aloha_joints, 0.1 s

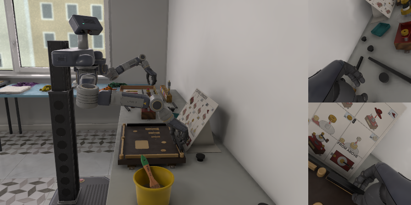R joints 76 83 -96 75 87 -45 0, 550 -460 71, 1 4 -100, 100 0 1, 9, tips 16 34 125, 26 57 126, 5 58 125, -10 43 56, -22 42 51. L joints 71 76 -52 58 89 -94 -57, 493 501 180, 0 0 -100, -77 64 0, 21, tips 15 -29 124, 24 -65 126, 7 -65 126, -10 -40 66, -21 -39 60. Torso joints 529. Base. Camera 321 -1491 555, 10 96 -26, 100 -10 2
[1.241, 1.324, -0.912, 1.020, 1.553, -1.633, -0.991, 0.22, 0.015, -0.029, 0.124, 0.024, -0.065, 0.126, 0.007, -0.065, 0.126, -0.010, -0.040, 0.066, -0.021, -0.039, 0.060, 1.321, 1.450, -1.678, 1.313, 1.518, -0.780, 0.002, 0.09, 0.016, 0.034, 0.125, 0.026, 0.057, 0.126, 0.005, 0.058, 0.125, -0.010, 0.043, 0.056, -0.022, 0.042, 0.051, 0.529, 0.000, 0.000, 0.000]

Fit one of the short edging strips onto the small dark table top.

[1.241, 1.325, -0.912, 1.020, 1.553, -1.633, -0.991, 0.22, 0.015, -0.029, 0.125, 0.023, -0.064, 0.126, 0.007, -0.065, 0.126, -0.010, -0.040, 0.066, -0.021, -0.039, 0.060, 1.318, 1.444, -1.685, 1.314, 1.504, -0.772, 0.008, 0.00, 0.019, 0.063, 0.113, 0.021, 0.041, 0.120, 0.005, 0.047, 0.119, -0.010, 0.043, 0.056, -0.022, 0.042, 0.051, 0.529, 0.000, 0.000, 0.000]
